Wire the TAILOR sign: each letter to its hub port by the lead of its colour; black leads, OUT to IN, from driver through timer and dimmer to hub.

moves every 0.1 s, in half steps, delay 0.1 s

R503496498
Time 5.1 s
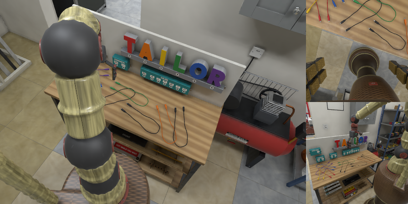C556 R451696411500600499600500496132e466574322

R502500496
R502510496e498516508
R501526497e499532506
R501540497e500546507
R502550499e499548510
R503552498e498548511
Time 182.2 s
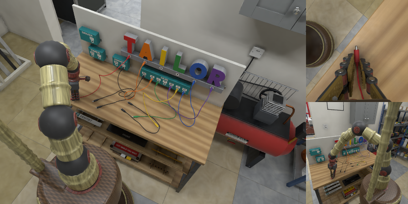C556 R399787446488599496470500595012e423638382

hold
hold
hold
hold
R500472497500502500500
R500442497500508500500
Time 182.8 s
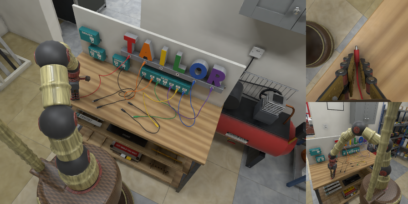C556 R399787446487599496469500595011e423638382

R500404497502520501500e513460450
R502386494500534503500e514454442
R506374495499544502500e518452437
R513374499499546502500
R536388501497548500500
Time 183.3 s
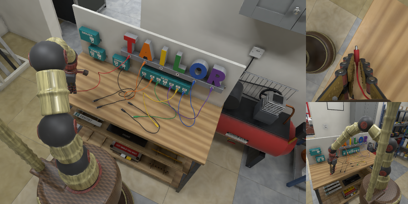C556 R399765446486599500490499600012e426627368

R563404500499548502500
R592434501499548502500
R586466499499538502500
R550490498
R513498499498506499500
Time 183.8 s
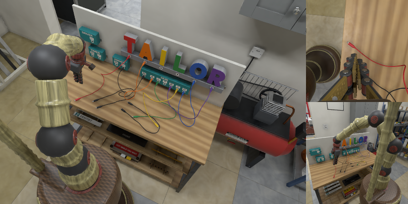C556 R416745446485599505531500595000e434619355

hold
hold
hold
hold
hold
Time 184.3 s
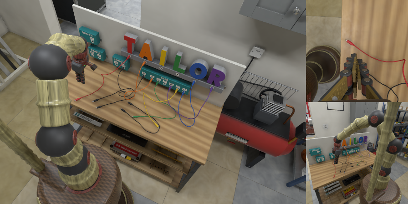C556 R416745447486599505532500595000e434619355

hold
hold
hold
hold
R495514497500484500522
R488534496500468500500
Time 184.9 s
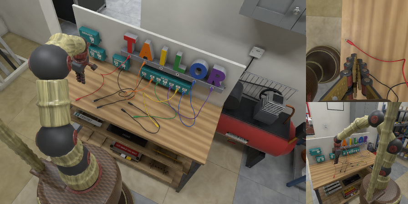C556 R416745447486599505531500595000e434619355

R481558496500450500500
R477568498501438498500
R475574494501430498500
R475574494501428498540
R476572496501432498500
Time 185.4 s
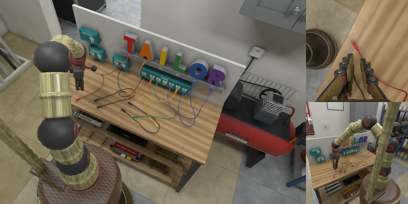C556 R411762446486599497482500598019e431625366

R478568497501436498500
R483558496503452500500
R488546496502470501500
R493526495502486501500
hold
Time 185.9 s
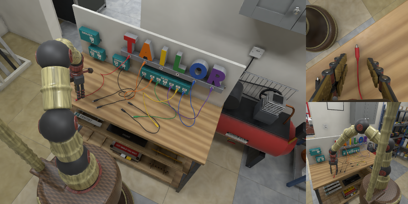C556 R406777446489599492443500582046e427634377

hold
hold
hold
R500514500500500500476
R502530501
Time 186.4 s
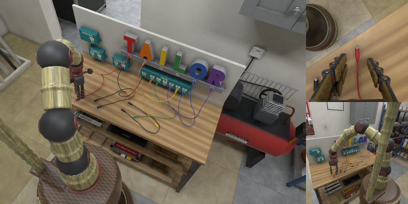C556 R406779446489599493442500582046e427635378

R500540500
R500536500
R501524496501502498500
R502510497
R500504497502500501469
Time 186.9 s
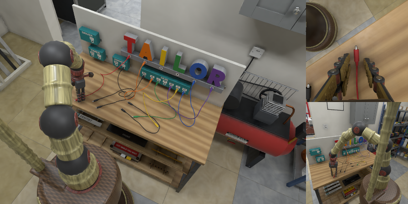C556 R406786446490599492443500582027e426639382

hold
hold
R500500500
hold
hold
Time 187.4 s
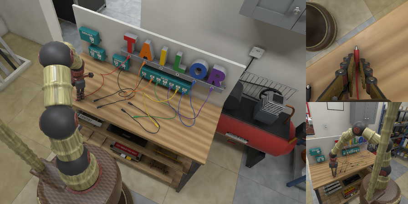C556 R406787446490599492443500582011e426639383

hold
hold
R501474498500502500500
R501444498500506500500
R501408498500518500500
R502388494500534500500
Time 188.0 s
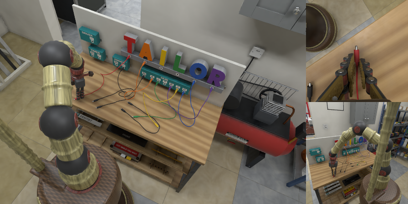C556 R406780447489599493445500584011e427634378

R502378497500546500500
R510378497499552502500
R530386499498554503500
R554400499498556503500
R583430500499556502500
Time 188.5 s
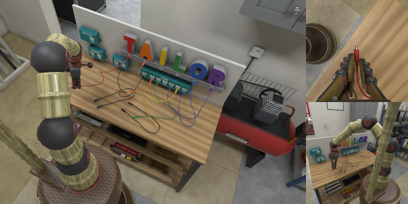C556 R409752446486599498484499599011e432621361

R605458500500556500500
R616482501500558500500
R621492502500558500500
R622498500500558500500
R622500500500558500500
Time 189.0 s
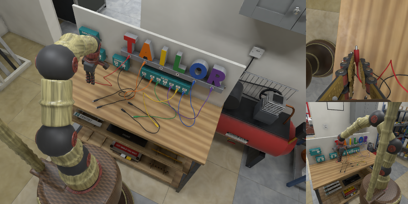C556 R433744447485599505528500596011e439619355

R622498500500558500500
R622498500501556498500
R621498502501556498500
R621500502501558498500
R624498501501558498500
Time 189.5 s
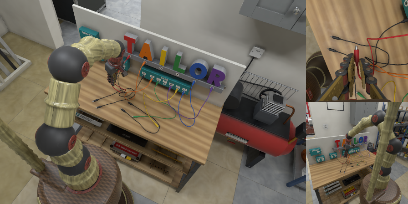C556 R463745448487599512571501571011e447619355

R622498500501558498500
R622498500501558498500
R622498500501558498500
R622500500501558498500
R624500501501558498500
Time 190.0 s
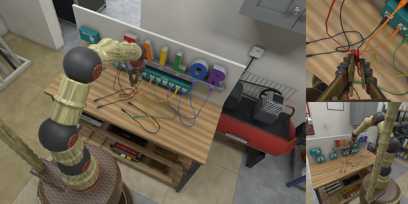C556 R493745448494598517596501527011e457620357

R623502503501558498500
R622504508502558497500
R615512525502556497500
R602522540502552497500
R574548552501540498500
